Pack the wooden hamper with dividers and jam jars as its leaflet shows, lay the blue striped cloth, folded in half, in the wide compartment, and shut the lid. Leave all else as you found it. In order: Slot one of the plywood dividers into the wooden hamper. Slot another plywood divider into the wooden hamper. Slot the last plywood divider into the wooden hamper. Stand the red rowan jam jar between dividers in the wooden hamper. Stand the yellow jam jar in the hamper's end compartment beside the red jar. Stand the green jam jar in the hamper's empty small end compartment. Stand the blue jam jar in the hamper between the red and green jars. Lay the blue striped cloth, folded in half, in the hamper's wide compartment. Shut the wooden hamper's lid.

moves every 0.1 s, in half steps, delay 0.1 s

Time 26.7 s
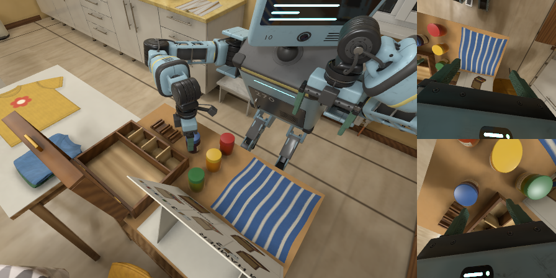C548 R487661393499600500516500401084e452614462 L573606358500600500579500438110e636588337

R600504526501568498500e515480471
R599504523499570497500
R596502524498568499500
R590504524500562500500
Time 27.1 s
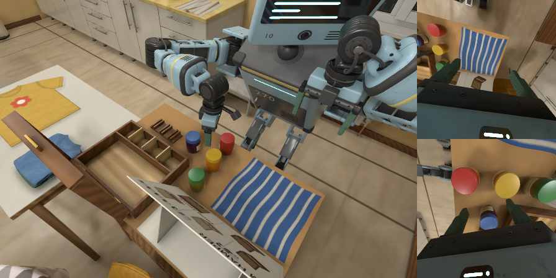C548 R508661399500600500466500406084e455610456 L573606358500600500579500438110e637587337

R571502518501548498500
R549502513501534498500
R524500506499518497500e511488490
hold
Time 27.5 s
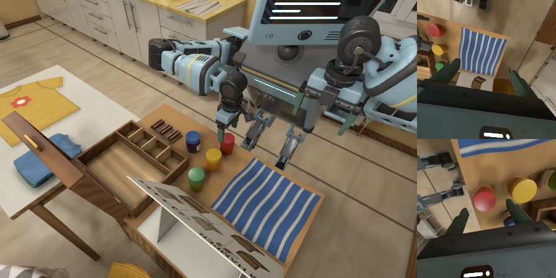C548 R521662402500600500438500421084e460608448 L573606358500600500579500438110e637587337

R500500500500500500500
hold
R499502502
R498514506
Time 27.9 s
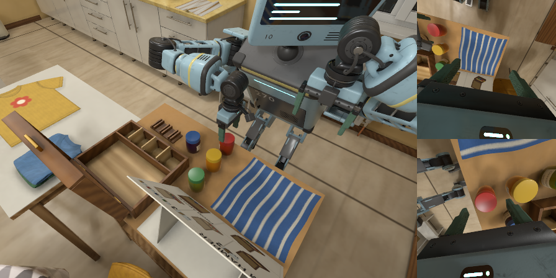C548 R522662402500600500438500422084e460606448 L573606358500600500579500438110e637588337

R499528508
R499542508
R500548504
R499540502
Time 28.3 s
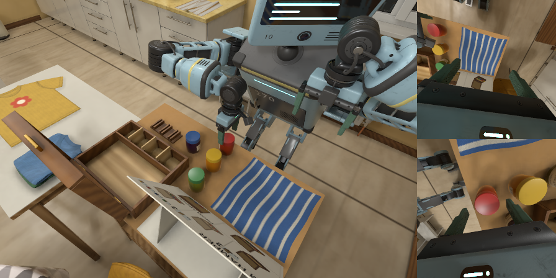C548 R521669404500600500438500422084e459609448 L573606358500600500579500438110e637588337

R500526500500500500460
R500514500500500500460
R500508500500500500460
R500504500500500500460
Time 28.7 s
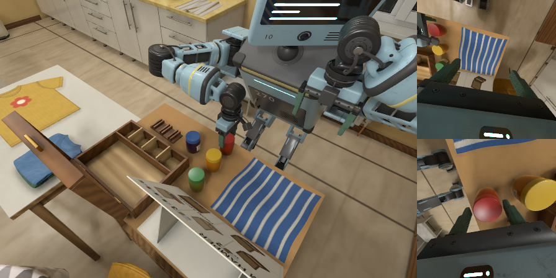C548 R521674404500600500438500422063e459613447 L573606358500600500579500438110e637588337

R500502500500500500460
R500502500500500500490
R500502500500500500490
R500502500500500500490
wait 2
R500480500
R500452500
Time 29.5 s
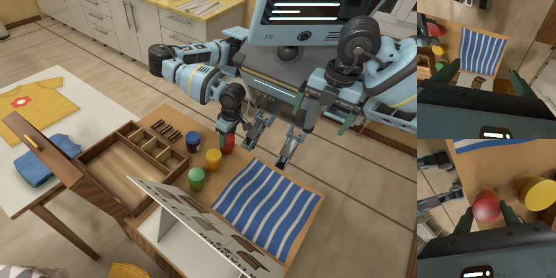C548 R521674404500600500438500422059e459613447 L573606358500600500579500438110e637588337

R494422498
R484406497e499450523
R455414494e492456538
R429434489500502500500
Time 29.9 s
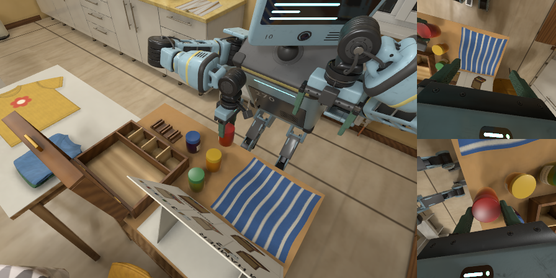C548 R519657403500600500438500421059e459606450 L573606358500600500579500438110e637588337

R408464486
R398486484
R393500484
R393500484
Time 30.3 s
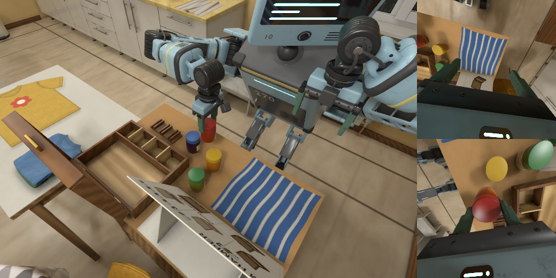C548 R499651400500600500437500422059e454605460 L573606358500600500579500438110e637588337

R394500483
R396502483
R395502485499502502500e494504519
R395500485
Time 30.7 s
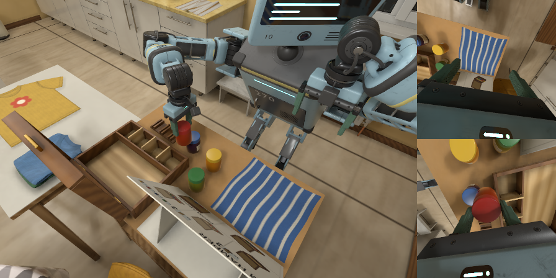C548 R476651397500600500437500422059e451609467 L573606358500600500579500438110e637588337

R400498485
R409502484502500501500
R433508488
R459514493
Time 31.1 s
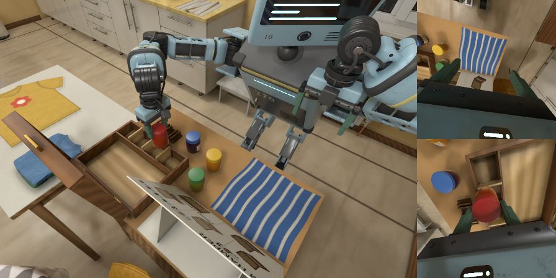C548 R456652394501600500437501423059e450610469 L573606358500600500579500438110e637588337

R482510497
hold
hold
hold
hold
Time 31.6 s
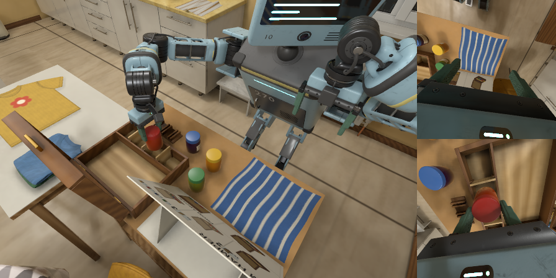C548 R452654393500600500437500423059e450612468 L573606358500600500579500438110e637588337

hold
R503496499
hold
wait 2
R501516503
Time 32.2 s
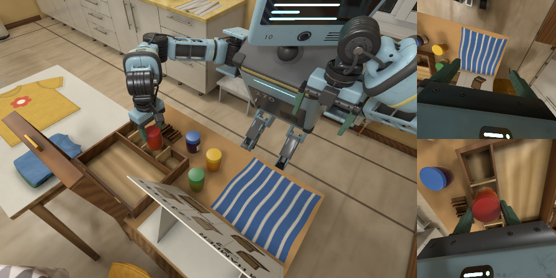C548 R453654393500600500437500423059e450612468 L573606358500600500579500438110e637588337

R502536505
R502556505
R501562503
R502556501
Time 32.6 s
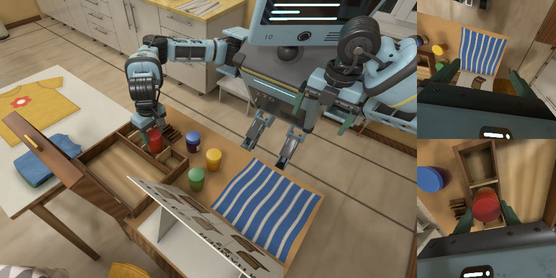C548 R453661393500600500437500423059e450615469 L573606358500600500579500438110e637588337

R500542500
R500530500
R500524500e499506502
R500512500e500500500
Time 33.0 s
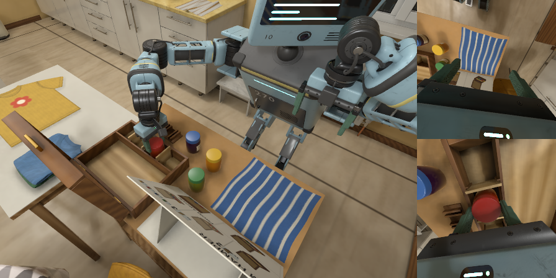C548 R453671393500600500437500423059e449620470 L573606358500600500579500438110e637588337

Re500500500
R500506500500500500500
hold
R500506500500500500519
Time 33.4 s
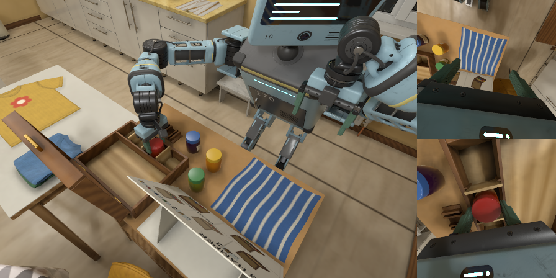C548 R453672394500600500436500423059e449619470 L573606358500600500579500438110e637588337

R502502501
R502500501
R500494500
R500496500
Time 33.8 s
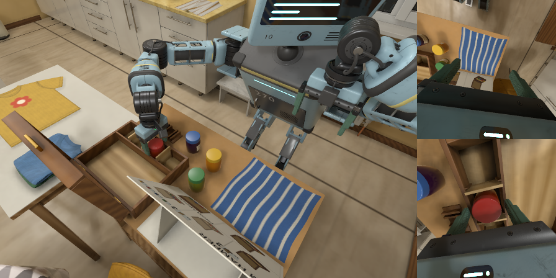C548 R453672394500600500436500423078e449620470 L573606358500600500579500438110e637588337

hold
hold
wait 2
R500478500
R505456498500500500506
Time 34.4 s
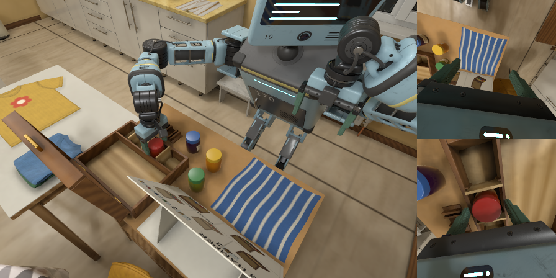C548 R453671394500600500436500423078e449619470 L573606358500600500579500438110e637588337

R532446492
R563454486
R585472480e512480468
R596492479e513484464
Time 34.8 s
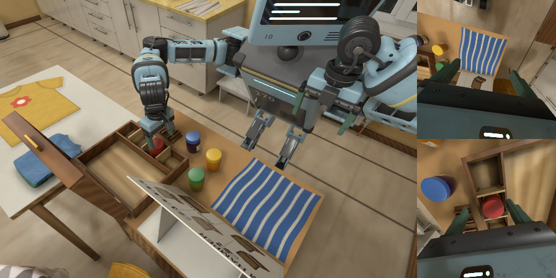C548 R462661392500600500437500423084e450615468 L573606358500600500579500438110e637588337

R601502478e515488461
R604504477500498500500
R604502477
R601504478
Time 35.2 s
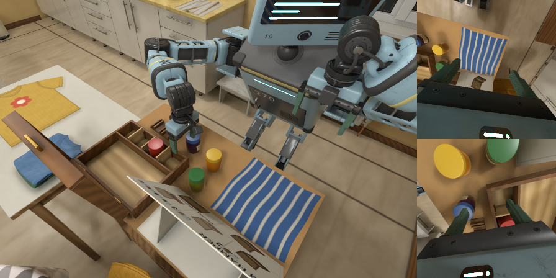C548 R483661387499600500437500422084e453612459 L573606358500600500579500438110e637588337

R596502479499500497500
R591502481
R570502484
R549502488500498500500e522488470
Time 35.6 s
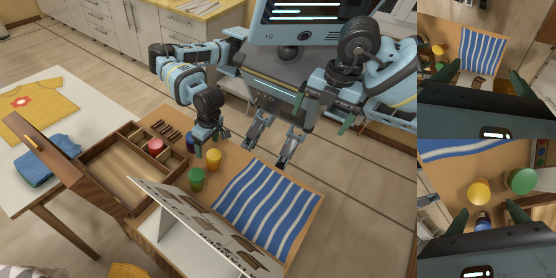C548 R503662383500600500437500422084e459612447 L573606358500600500579500438110e637588337

R524500495e510494487
R507500499e504496495
Re500500500
hold
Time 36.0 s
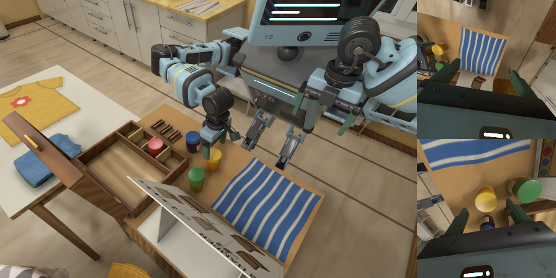C548 R508662382500600500438500422084e462611443 L573606358500600500579500438110e637588337

R499502502
R500514504
R500530509
R499544508
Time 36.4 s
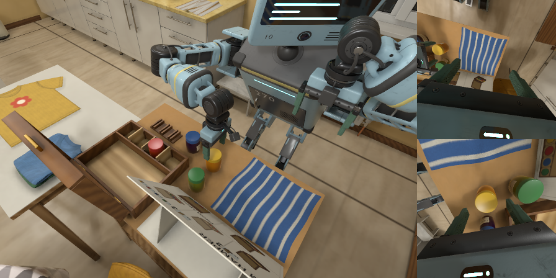C548 R508664382500600500438500422084e462611443 L573606358500600500579500438110e637588337

R498548506
R498540504
R501528503500500500460
R500516500500500500460
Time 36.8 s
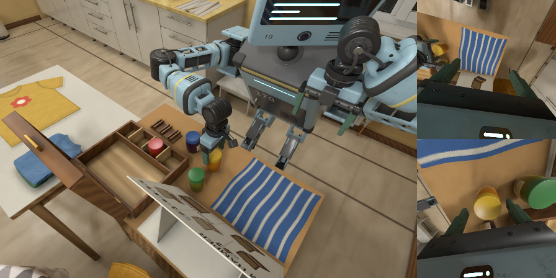C548 R508673384500600500438500422083e461616444 L573606358500600500579500438110e637588337

R500508500500500500460
R502504501500500500460
R502504501500500500490
R502504501500500500490
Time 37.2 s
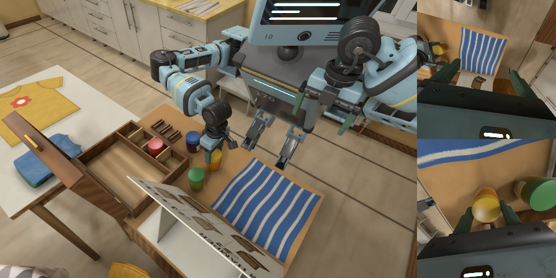C548 R508674383500600500438500422059e460617444 L573606358500600500579500438110e637588337

R502504501500500500490
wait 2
R502482501
R500456500
R490422498
R475408498
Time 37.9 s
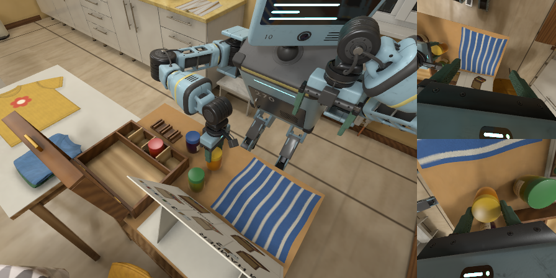C548 R508670383500600500438500422059e461615444 L573606358500600500579500438110e637588337

R445420496
R417446495500502500500e486478533
R400474494e482490536
R396494494
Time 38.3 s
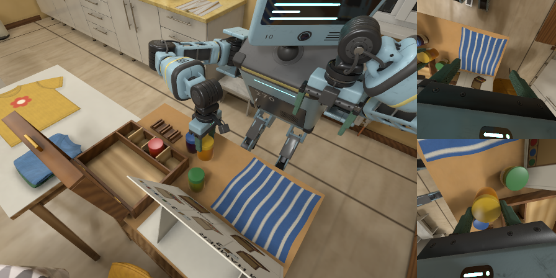C548 R497654383500600500437500422059e459608449 L573606358500600500579500438110e637588337

R398502495
R404502495500502500500
R425500496
R451500498
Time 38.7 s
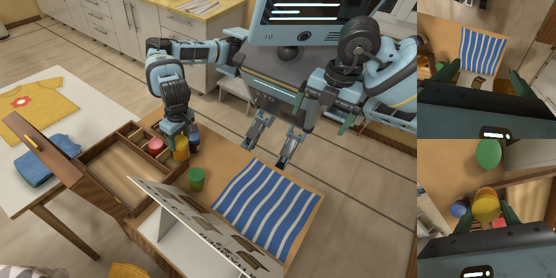C548 R475654381500600500437500423059e455610455 L573606358500600500579500438110e637588337

R475500498
hold
hold
hold
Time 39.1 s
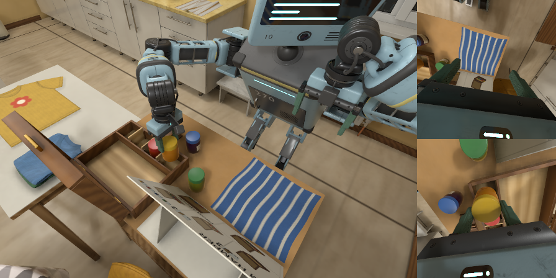C548 R468654381500600500436500423059e455611456 L573606358500600500579500438110e637588337

R502514501
R500534500
R499552502
R500558500
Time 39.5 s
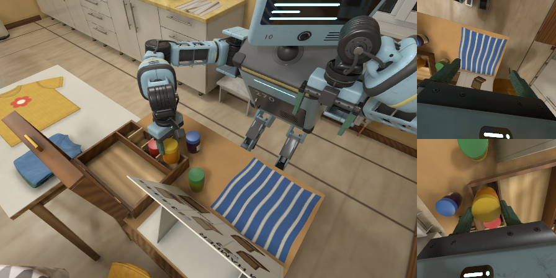C548 R468659381500600500436500423059e455613456 L573606358500600500579500438110e637588337

R500552500
R500540500
R501528503
R501522503
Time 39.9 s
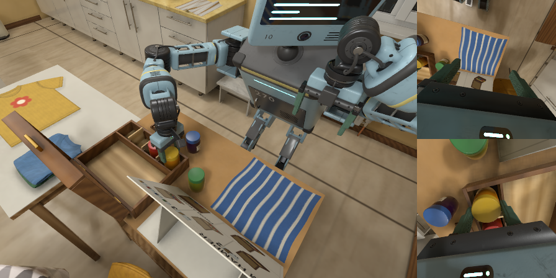C548 R468670381500600500436500423059e454618456 L573606358500600500579500438110e637588337

R500512500
hold
hold
R500500500500500500519
